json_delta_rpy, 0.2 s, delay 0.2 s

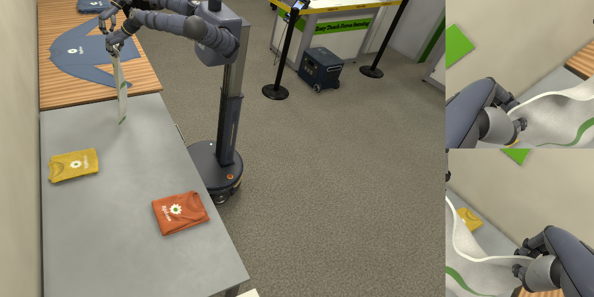R 583 -135 1322, 6 15 -99, 97 21 9, 0, tips 16 47 121, 23 57 125, 3 57 125, -12 52 122, -28 53 109. L 586 65 1315, 5 -17 -98, -98 18 -8, 0, tips 14 -45 122, 17 -59 126, 4 -54 125, -12 -50 122, -27 -51 110. Base. Camera 718 1495 2026, -34 -63 -69, -91 40 8

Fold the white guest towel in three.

{"left": {"position": {"x": 0.1, "y": 0.1, "z": 1.0}, "rotation": {"roll": 0.4, "pitch": -0.1, "yaw": -0.1}, "ring": {"ring_x": 0.0, "ring_y": 1.8, "ring_z": 0.0}}}
